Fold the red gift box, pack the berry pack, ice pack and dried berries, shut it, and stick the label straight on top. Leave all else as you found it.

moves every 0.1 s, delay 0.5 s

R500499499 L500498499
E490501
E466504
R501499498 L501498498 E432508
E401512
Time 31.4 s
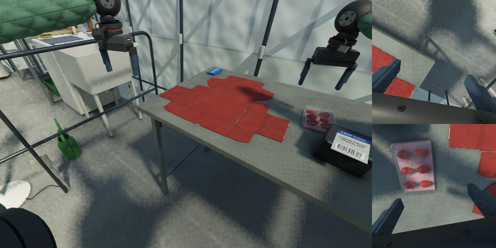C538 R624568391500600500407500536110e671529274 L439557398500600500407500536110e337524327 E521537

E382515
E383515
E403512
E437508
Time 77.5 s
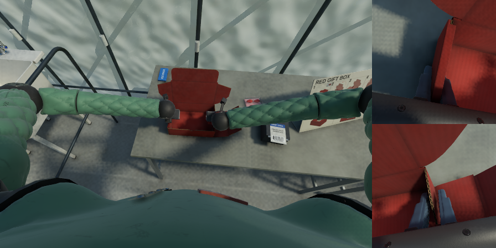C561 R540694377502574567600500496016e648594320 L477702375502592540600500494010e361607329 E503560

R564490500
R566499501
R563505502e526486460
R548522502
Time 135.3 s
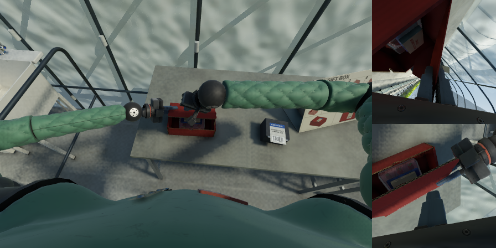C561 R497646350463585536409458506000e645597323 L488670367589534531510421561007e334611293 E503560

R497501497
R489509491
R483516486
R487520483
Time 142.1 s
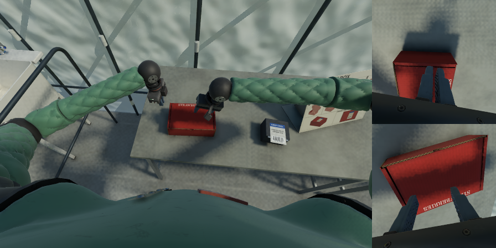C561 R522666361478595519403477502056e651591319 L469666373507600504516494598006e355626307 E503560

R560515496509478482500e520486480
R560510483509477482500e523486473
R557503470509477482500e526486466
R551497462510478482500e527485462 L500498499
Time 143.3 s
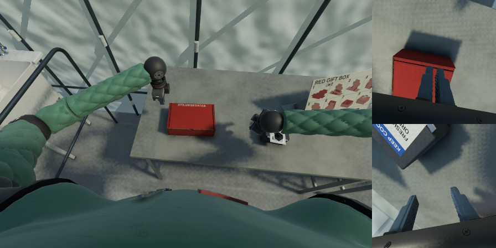C561 R589679350513585551447550431056e681571282 L469666374501600500507500600006e360627312 E503560

R528495462502495496500
R522502474
R513504487
R505502496
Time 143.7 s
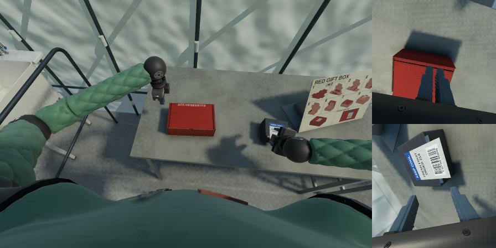C561 R604674329515577562476564427056e691564255 L469666375501600500507500600006e360627313 E503560

hold
hold
R499498498
hold
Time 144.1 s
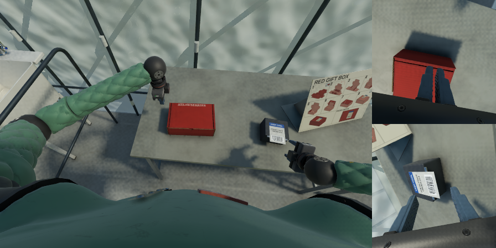C560 R616673316514574565484567427056e694557231 L469666376501600500507500600006e360628314 E503560

hold
R498498498 L497499498
L497499498
hold
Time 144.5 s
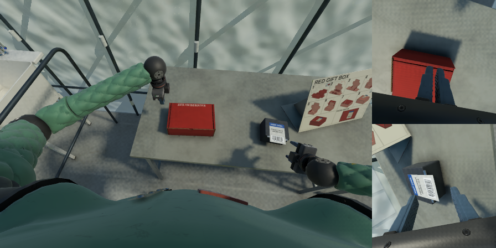C561 R616674315514575565484567427056e694556228 L469666375500600500507500600006e360627313 E503560

hold
R495506514508500498500
R492513529515500497500e496527544
R491520537515499497500
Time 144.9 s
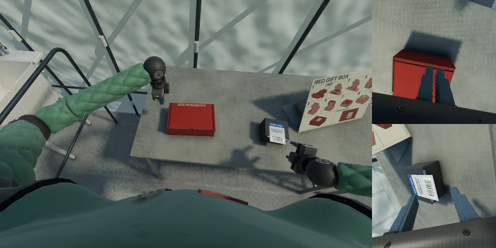C560 R616673315514574565484567427056e694556228 L468666375500600500507500600006e359627313 E503560

R495522537512500497500
R499518530
R502512518
R501505508
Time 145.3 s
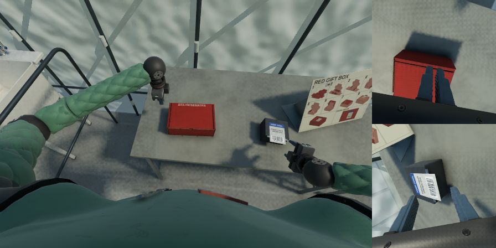C560 R615675319516569570485572432056e694558232 L468666375500600500507500600006e359627313 E503560

hold
hold
R499499499500500500460
R500499499500500500460
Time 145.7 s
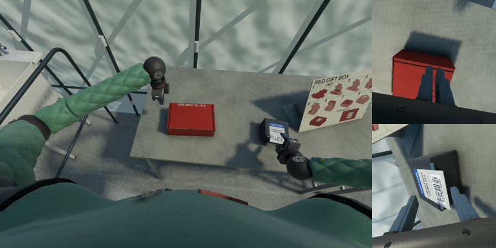C561 R614684332517559579487581442056e691569248 L468666374500600500507500600006e359627312 E503560

R500499499500500500460
R499499499501500500460
R500498503501500500470
R499499501
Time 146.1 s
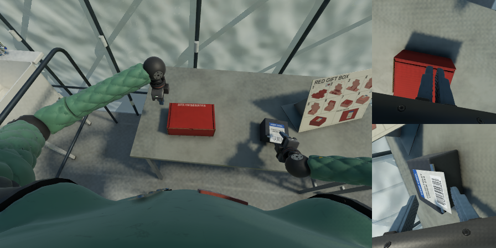C561 R614685334518559579487581442056e691570250 L468666375500600500507500600006e359627313 E503560

hold
hold
hold
hold
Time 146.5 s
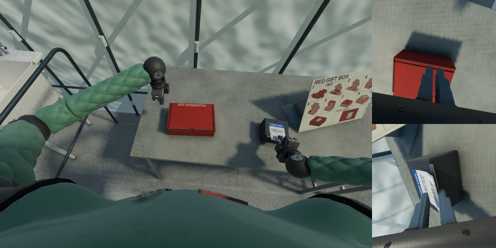C560 R614685334517559579487581443013e691570250 L469666375500600500507500600006e359627313 E503560

R499485499
R499470502
R498454506
R494449513
R479457522498499500500
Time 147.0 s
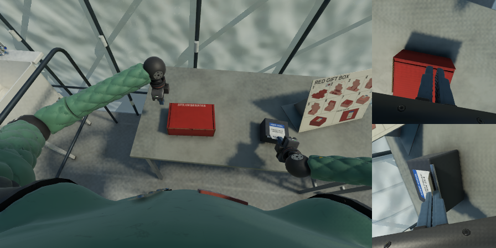C561 R614685334517559579487581443000e691570250 L468666375500600500507500600006e359627312 E503560

R464473531495498500500e495505538
R454485535494497501500e488512558
R450490537493497501500
R450492534493498501500
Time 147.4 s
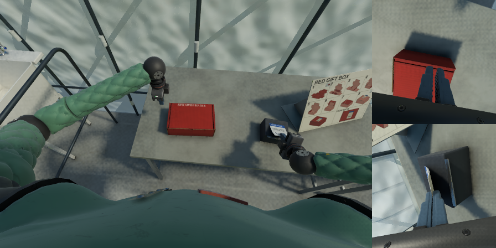C561 R614675335517559579487581442000e692565244 L468666374500600500507500600006e359627312 E503560

R450491533494498501500
R451491532494497501500e475507564
R451492532494497501500
R450492532494498501500
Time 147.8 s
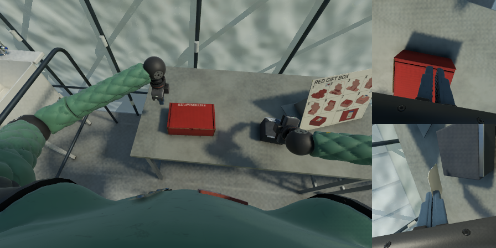C560 R602662348515563576488577438000e691565256 L468666375500600500507500600006e359627313 E503560

R448493530494498501500e465505561
R445496522496497501500e463508556
R443500512500497500500e460516551
R442505500506498500500e458525545
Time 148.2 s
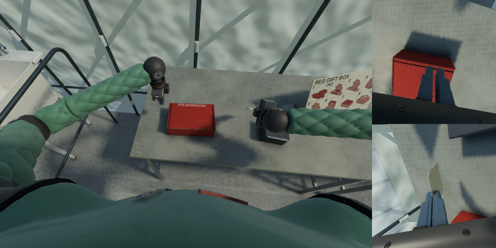C561 R582659361511571570489571430000e683570280 L469666374500600500507500600006e359627312 E503560

R441507489511498499500e456533540
R443510481512498499500e454537535
R443511478513498499500e451540532
R446511479512498499500e450539527
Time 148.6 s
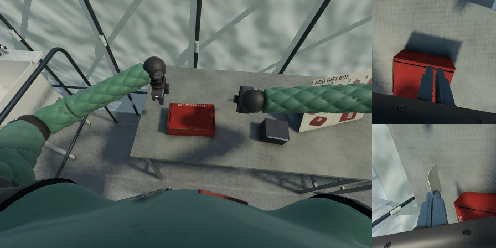C561 R560657374508576564491565424000e669572304 L469666374500600500507500600006e360627312 E503560

R450511480511498499500e451536523
R459509484510499499500e458529518
R470507487507499500500e468521512
R484503492504499500500
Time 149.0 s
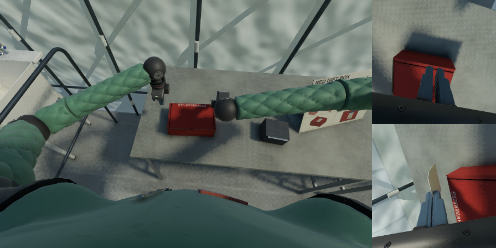C561 R536660371507568573494573432000e652585321 L469666374500600500507500600006e360627311 E503560

hold
hold
hold
hold
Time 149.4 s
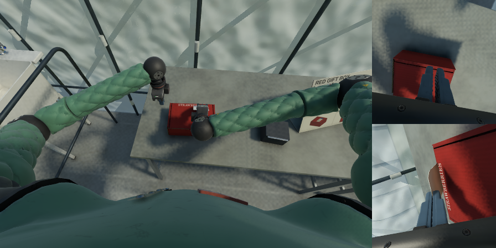C561 R516665363506556583496583444000e632600330 L469666374501600500507500600006e360627311 E503560

hold
R501499500
R502499501
hold
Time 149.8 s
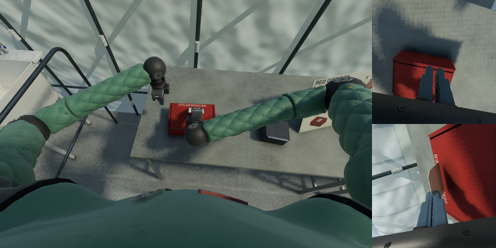C561 R512666361505553585497585447000e628603332 L469666374501600500507500600006e361627311 E503560

hold
hold
R502506499500499500500 L513500500
R502513498500498500500 L525502501500499501500
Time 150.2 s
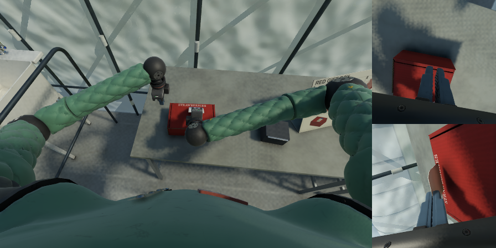C561 R512666362505553585497585447000e628603332 L469666374501600500507500600006e360627311 E503560

R502515495 L537505501
R502511492 L543506502
R501510491 L546506502
R500511491e497505499 L546506501
